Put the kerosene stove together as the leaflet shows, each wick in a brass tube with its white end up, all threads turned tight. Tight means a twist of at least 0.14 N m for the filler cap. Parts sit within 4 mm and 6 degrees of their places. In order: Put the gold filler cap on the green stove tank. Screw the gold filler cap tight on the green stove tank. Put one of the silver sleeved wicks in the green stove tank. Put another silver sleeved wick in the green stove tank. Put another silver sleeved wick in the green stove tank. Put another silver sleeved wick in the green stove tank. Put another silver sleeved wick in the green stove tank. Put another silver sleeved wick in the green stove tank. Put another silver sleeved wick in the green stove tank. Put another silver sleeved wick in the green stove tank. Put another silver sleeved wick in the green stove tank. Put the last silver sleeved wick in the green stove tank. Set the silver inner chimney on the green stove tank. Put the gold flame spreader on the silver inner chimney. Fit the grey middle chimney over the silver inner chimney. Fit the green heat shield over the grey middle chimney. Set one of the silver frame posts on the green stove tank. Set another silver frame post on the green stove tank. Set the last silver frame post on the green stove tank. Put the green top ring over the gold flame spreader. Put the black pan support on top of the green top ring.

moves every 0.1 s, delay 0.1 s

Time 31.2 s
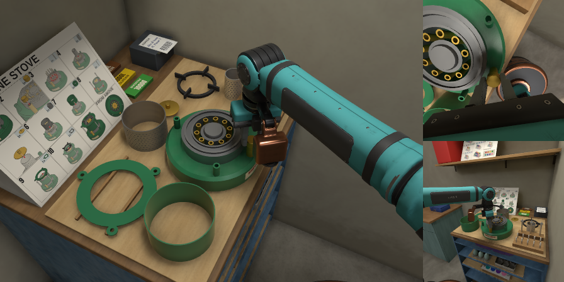C548 R528674405500600500598500518029

R501499499500503500500
R501499499500520500490
R501500499500542500500
R500500499500559500500
R500500499500566500500
R500500499500568500500
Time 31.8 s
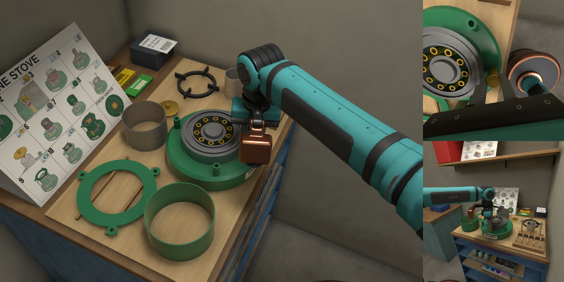C548 R528674405500600500598500481029

R500500499500569500500
R500500499500570500500
R501500499500570500500
R501500499500569500500
R501500499500569500500
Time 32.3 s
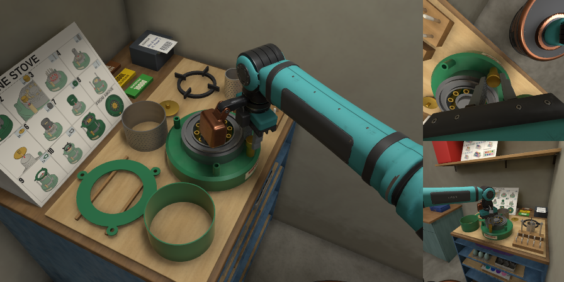C548 R528674405500600500537500407029

R501500499500569500500
R500500499500570500500
R500500499500570500500
R500500499500569500500
R500500499500569500500
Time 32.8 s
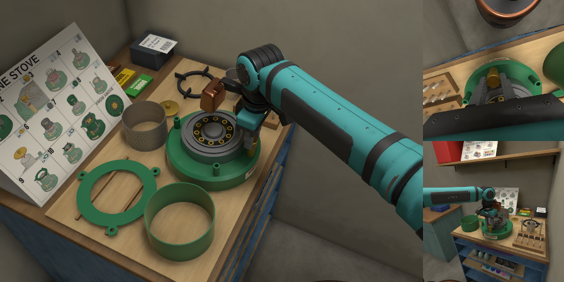C548 R528674405500600500441500419029

R501500499500569500500
R501500499500569500500
R501500499500569500500
R500500499500570500500
R500500499500570500500
